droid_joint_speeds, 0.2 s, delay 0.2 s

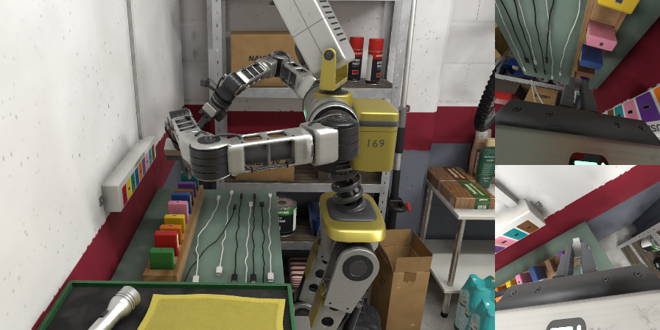R joints 120 63 -115 130 61 -78 -94, 461 -268 275, 62 -17 -77, -27 -96 0, 15. L joints 86 23 -87 93 96 -65 -20, 453 -39 204, 2 -47 -88, 100 4 0, 11. Torso joints 464. Base. Camera 195 1208 703, 6 -93 -35, -100 -6 0

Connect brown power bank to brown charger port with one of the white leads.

[-0.09, 0.08, 0.03, -0.27, 0.16, 0.55, -0.79, 1.00, -0.33, -0.27, 0.12, -0.47, 0.00, 0.38, -0.35, 1.00, 0.000, 0.000, 0.000, 0.00]
